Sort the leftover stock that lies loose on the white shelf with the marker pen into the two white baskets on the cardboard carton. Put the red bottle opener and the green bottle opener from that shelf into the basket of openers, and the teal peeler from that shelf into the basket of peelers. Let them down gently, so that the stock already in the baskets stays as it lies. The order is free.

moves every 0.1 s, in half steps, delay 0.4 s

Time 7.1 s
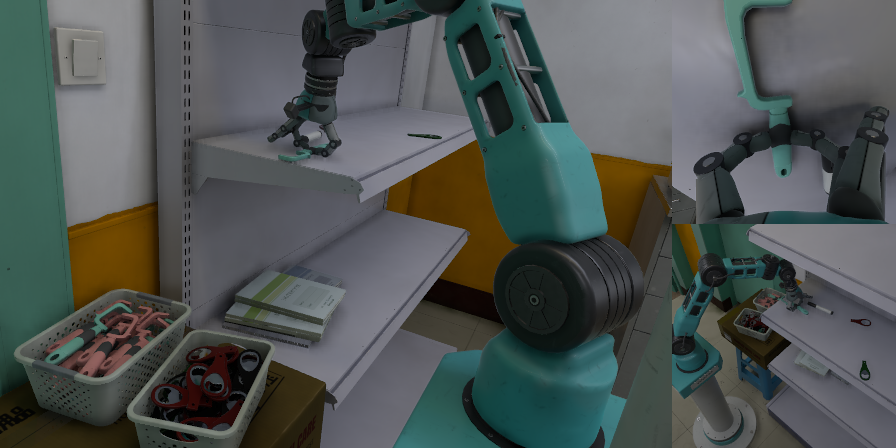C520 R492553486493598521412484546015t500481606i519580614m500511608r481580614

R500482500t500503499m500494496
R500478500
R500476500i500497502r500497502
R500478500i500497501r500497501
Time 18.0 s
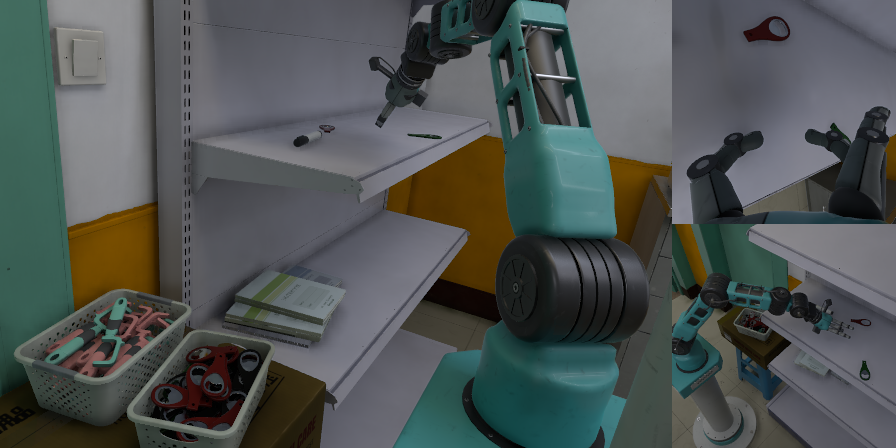C520 R536538542479571567549448570039t500473608i519583611m500526609r481586608

R585508577507532517500
R579508571508528514500
R567506562507524513500
R550506548504518509500
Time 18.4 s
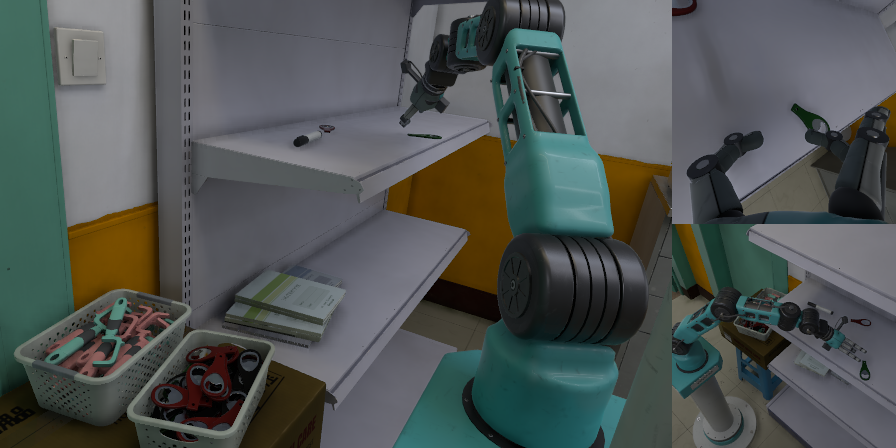C520 R554539559487567573570453555039t500473608i519583611m500526609r481586608

R535504531505514506500
R517500517
R509500509
R502500503
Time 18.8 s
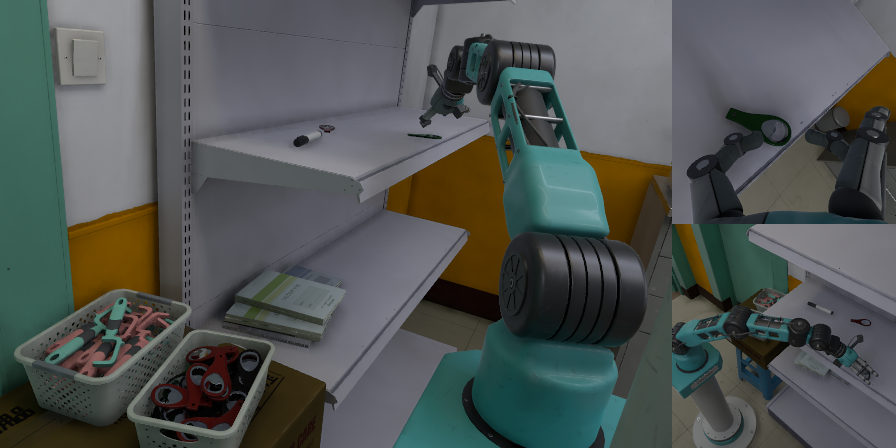C520 R570541573495563578583459538039t500473608i519583611m500526609r481586608

hold
hold
R501506504
R503514508
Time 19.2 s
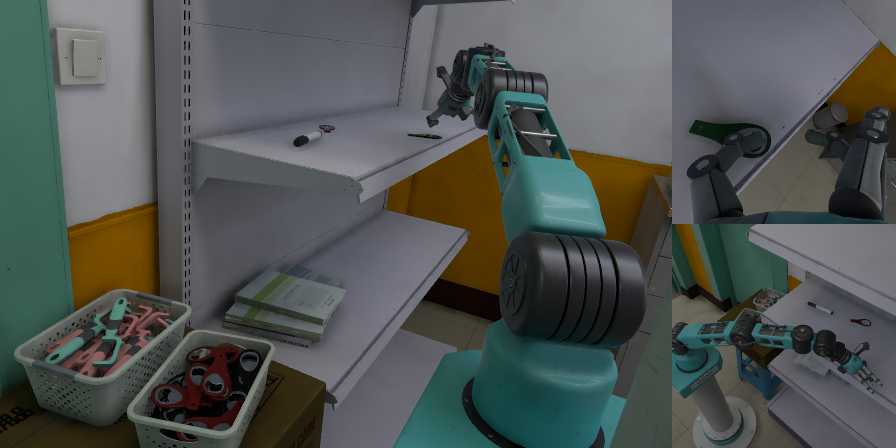C520 R573541576498562579585460534039t500473608i519583611m500526609r481586608

R503524510
R504524509500502500500
R502524506
R500518503
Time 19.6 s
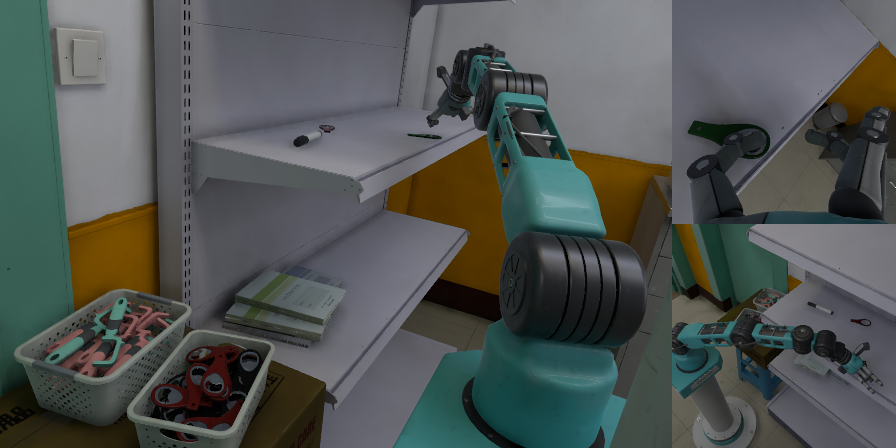C520 R573542577498562579585460534039t500473608i519583611m500526609r481586608

R498514501
R500512500
R500508497
R498508494
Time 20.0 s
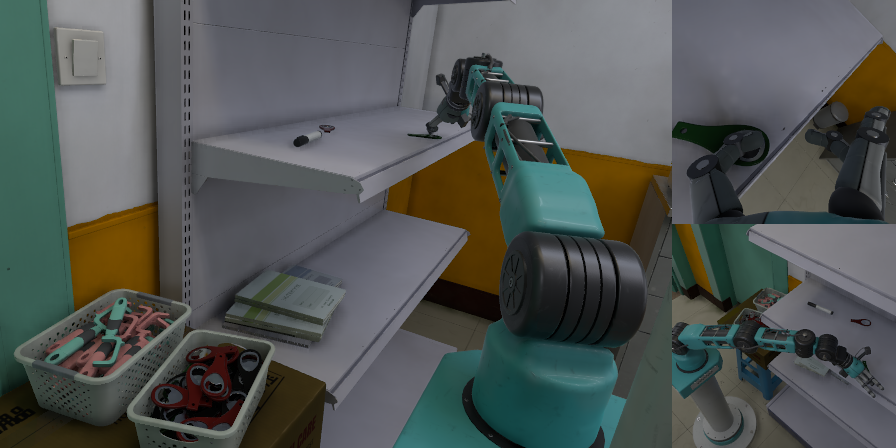C520 R574547578498562579586460533039t500473608i519583611m500526609r481586608

R492508489
R487508482497500500500
R483508473496498498500
R478508466494498499500t500497501
